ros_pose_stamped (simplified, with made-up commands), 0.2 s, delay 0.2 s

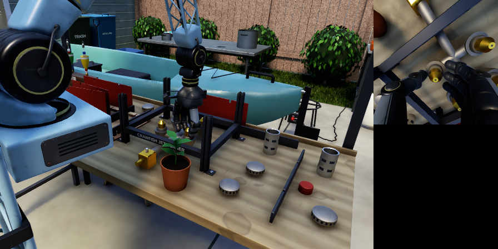R 571 25 94, 0 0 -100, 41 91 0, 39, tips 0 -33 176, 30 29 178, 0 30 178, -30 30 178. Base. Camera -96 -614 544, 65 63 -42, 71 -71 3
pose: {position: {x: 0.5713, y: 0.0251, z: 0.0945}, orientation: {x: -0.207, y: -0.978, z: -0.001, w: 0.000}}
gripper: {position: 0.0393}
thumb: {thumb_x: 0.0000, thumb_y: -0.0327, thumb_z: 0.1758}
index: {index_x: 0.0303, index_y: 0.0293, index_z: 0.1778}
middle: {middle_x: 0.0000, middle_y: 0.0299, middle_z: 0.1780}
ring: {ring_x: -0.0303, ring_y: 0.0296, ring_z: 0.1779}
base: {forward: 0.0000, left: 0.0000, turn_left: 0.000}

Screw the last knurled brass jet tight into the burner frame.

pose: {position: {x: 0.5716, y: 0.0245, z: 0.0934}, orientation: {x: 0.218, y: -0.976, z: 0.000, w: 0.000}}
thumb: {thumb_x: 0.0000, thumb_y: -0.0333, thumb_z: 0.1751}
index: {index_x: 0.0303, index_y: 0.0297, index_z: 0.1779}
middle: {middle_x: 0.0000, middle_y: 0.0298, middle_z: 0.1781}
ring: {ring_x: -0.0303, ring_y: 0.0290, ring_z: 0.1772}
